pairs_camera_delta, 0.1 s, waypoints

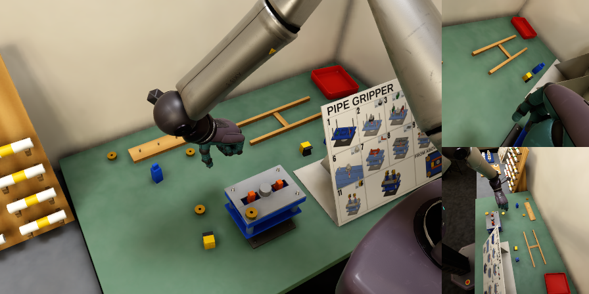R -5 21 870, 0 69 72, 72 -50 48, 24, tips 15 20 125, 15 74 126, 7 44 74, -10 40 66, -21 39 59. Camera 807, 0 -68 -73

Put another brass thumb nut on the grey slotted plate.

position x=-51 y=-32 z=+107 rotation rx=+0.4 ry=-21.7 rz=-23.0 grip=-1 thumb thumb_x=+0 thumb_y=+1 thumb_z=+0 index index_x=+0 index_y=+0 index_z=+0 middle middle_x=+0 middle_y=+0 middle_z=+0 ring ring_x=+0 ring_y=+0 ring_z=+0 little little_x=+0 little_y=+0 little_z=+0
